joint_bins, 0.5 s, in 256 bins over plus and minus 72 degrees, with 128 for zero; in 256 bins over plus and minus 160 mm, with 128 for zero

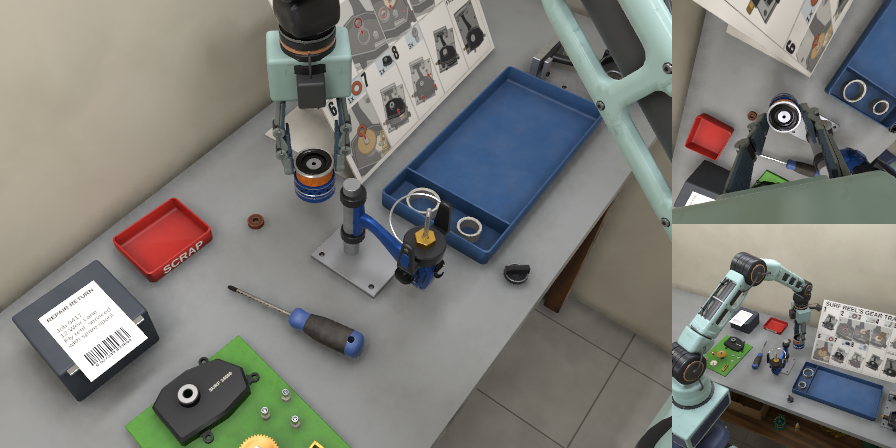R joints 13 51 -1 81 1 48 27, 600 -136 113, 1 0 -100, -66 -75 -1, 55. Torso joints 443. Base. Camera 138 285 746, 44 -44 -78, -72 -69 -2

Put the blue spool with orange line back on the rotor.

131 110 132 129 125 145 111 86 128 128 128 128
